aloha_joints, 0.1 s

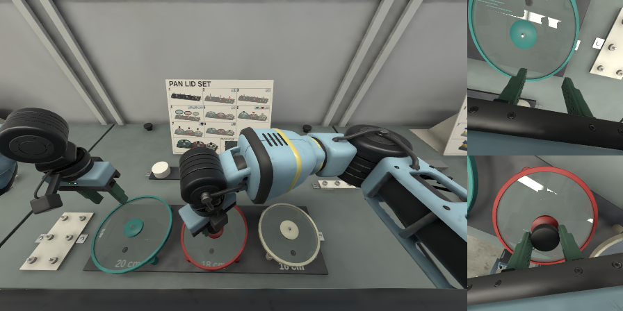R joints 107 5 -89 112 -96 93 67, 331 51 84, 0 0 -100, 63 -77 0, 41. L joints 107 72 -79 128 91 -95 56, 381 320 126, 0 0 -100, 2 100 0, 57. Torso joints 433. Base. Head 0 46. Camera 180 0 494, 70 0 -72, 0 -100 0
[1.870, 1.253, -1.383, 2.242, 1.596, -1.657, 0.971, 0.52, 1.867, 0.093, -1.548, 1.950, -1.675, 1.621, 1.167, 0.37, 0.433, 0.000, 0.000, 0.000, -0.001, 0.802]

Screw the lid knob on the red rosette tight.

[1.871, 1.252, -1.382, 2.243, 1.596, -1.658, 0.972, 0.52, 1.847, 0.094, -1.531, 1.957, -1.691, 1.643, 1.658, 0.36, 0.433, 0.000, 0.000, 0.000, -0.001, 0.801]
